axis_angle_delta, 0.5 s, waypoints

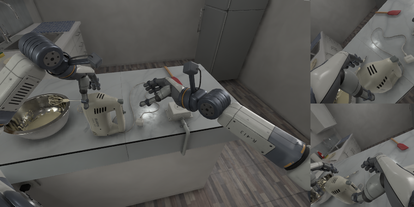R 456 249 212, -32 85 -42, 93 36 3, 75, tips 14 2 124, 21 92 126, 4 92 125, -12 92 122, -27 94 108. L 386 427 193, 0 0 -100, -90 -43 0, 89, tips 15 6 125, 21 -98 126, 4 -99 125, -13 -99 122, -28 -98 106. Camera 115 39 508, 68 35 -65, 46 -89 0

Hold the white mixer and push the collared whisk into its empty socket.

right position: -0.3 0.9 -0.3; gripper: 7.5; thumb: 0.0 0.0 0.0; index: 0.0 0.0 0.0; middle: 0.0 0.1 0.0; ring: 0.0 0.0 0.0; little: 0.0 0.0 0.0
left position: 2.8 7.7 2.2; rotation: 0.29 0.64 0.71 13.0; gripper: 8.9; thumb: 0.0 -0.1 0.0; index: 0.0 -0.1 0.0; middle: 0.0 0.1 0.0; ring: 0.0 0.0 0.0; little: 0.0 -0.1 -0.1
